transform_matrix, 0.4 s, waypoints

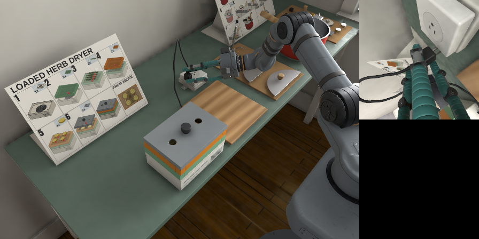R 750 -114 87, 74 60 -29, -5 -39 -92, 44. Base. Camera 104 610 888, 46 -48 -74, -72 -69 0
matrix: 0.671 -0.051 0.740 0.750 -0.696 -0.386 0.605 -0.114 0.255 -0.921 -0.294 0.087; gripper: 0.044
base: 0.000 0.000 0.000

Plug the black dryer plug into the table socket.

matrix: 0.669 -0.058 0.741 0.753 -0.698 -0.390 0.600 -0.123 0.254 -0.919 -0.301 0.111; gripper: 0.030
